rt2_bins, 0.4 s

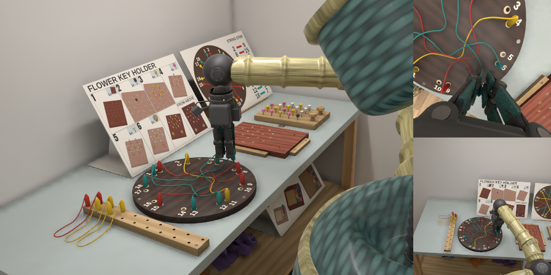R 659 -530 77, -2 -1 -100, 34 -94 0, 11. Camera -7 452 618, 55 -74 -39, -82 -57 -6

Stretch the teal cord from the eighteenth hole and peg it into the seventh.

0 128 128 110 128 128 128 255
